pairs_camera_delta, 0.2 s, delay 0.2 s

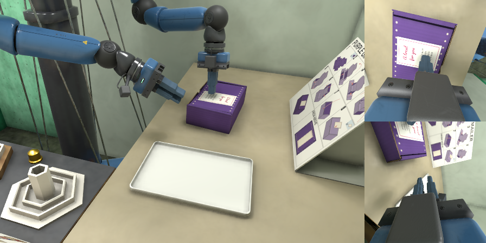R -10 -74 769, 86 49 14, 46 -64 -61, 13. L 99 -106 900, -2 94 33, -93 -14 34, 0. Base. Camera 483, 4 -84 -54

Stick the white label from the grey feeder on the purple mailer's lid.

R: position x=+0 y=+0 z=+0 rotation rx=-0.1 ry=+0.1 rz=+0.0 | L: position x=-16 y=+6 z=+12 rotation rx=-0.1 ry=+0.0 rz=+0.0 | base forward=+0 left=+0 turn_left=+0.0
